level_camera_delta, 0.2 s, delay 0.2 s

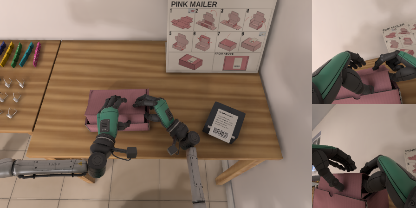R -70 672 365, -91 26 32, -1 -80 61, 2, tips 14 38 123, 24 53 125, 7 57 124, -10 43 56, -22 42 51. L -110 659 339, 32 71 63, 21 60 -78, 64, tips 15 -5 126, 21 -84 125, 4 -86 125, -13 -88 121, -27 -90 109. Base. Camera 781, 0 87 49, 100 0 0

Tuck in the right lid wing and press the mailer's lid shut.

R501504500499500500498t509526488i497491496m498480488r500500500l500500500 L500517498499500500502t500500499i500496500m500499500r500500500l500500500 B500500500
